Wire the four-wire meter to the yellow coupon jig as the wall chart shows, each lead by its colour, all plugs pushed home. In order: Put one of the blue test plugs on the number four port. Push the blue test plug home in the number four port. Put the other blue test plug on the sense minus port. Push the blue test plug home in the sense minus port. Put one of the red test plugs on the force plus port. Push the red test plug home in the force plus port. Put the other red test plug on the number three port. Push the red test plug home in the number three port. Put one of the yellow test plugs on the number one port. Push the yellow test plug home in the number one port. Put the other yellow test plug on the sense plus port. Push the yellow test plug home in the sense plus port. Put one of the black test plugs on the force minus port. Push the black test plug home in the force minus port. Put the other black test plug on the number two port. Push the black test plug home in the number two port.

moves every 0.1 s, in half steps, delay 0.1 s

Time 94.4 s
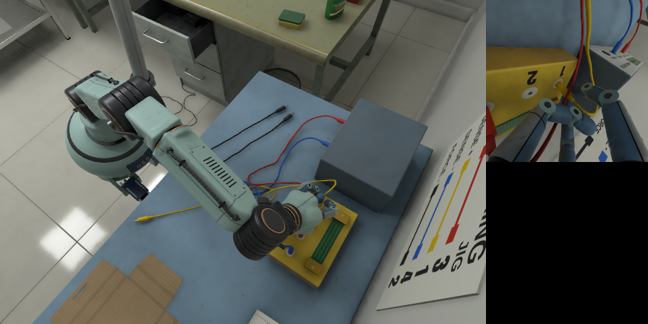C561 R534667314557567547550426545025t500528602i514509646m485509645e437612345

Rt500500498i501500501m500500501
Ri498499501m502499501
Rm502499500
hold
hold
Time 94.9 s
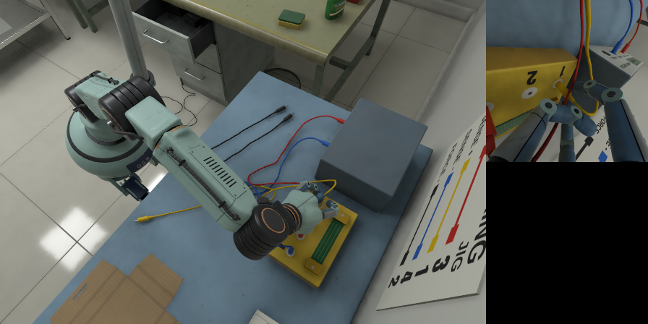C561 R534667314557567547550426545029t500528600i517509646m483510646e437612345

R492484492t500500501
R479464485t500500502
R458436478498502510500
R441412479496504520500
